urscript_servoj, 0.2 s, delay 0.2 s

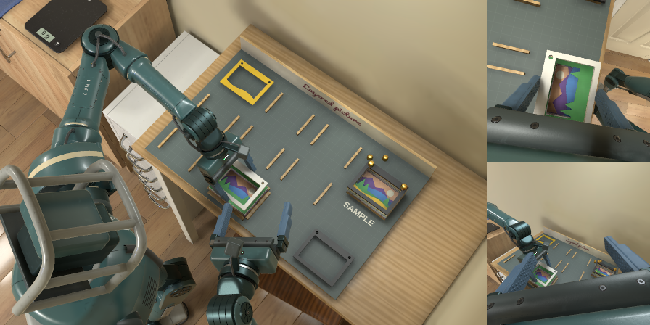R joints 67 29 -26 136 -112 78 10, 376 -17 1288, 51 82 -26, 84 -42 34, 110. L joints 86 69 -92 132 -97 59 4, 383 170 985, 23 -39 -89, -86 -51 0, 89. Torso joints 423. Base. Camera 286 -383 2379, 8 39 -92, 94 -32 -5
servoj([1.1689, 0.5065, -0.4552, 2.3737, -1.9475, 1.3591, 0.1692]) # right
rq_move(0) # right
servoj([1.5094, 1.1981, -1.6121, 2.2967, -1.6858, 1.0382, 0.0784]) # left
rq_move(48) # left
set_torso([0.423])
set_base([0.000, 0.000, 0.0000])

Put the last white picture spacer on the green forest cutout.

servoj([1.4918, 1.2022, -1.6201, 2.2922, -1.7022, 1.0237, 0.0695]) # left
rq_move(57) # left
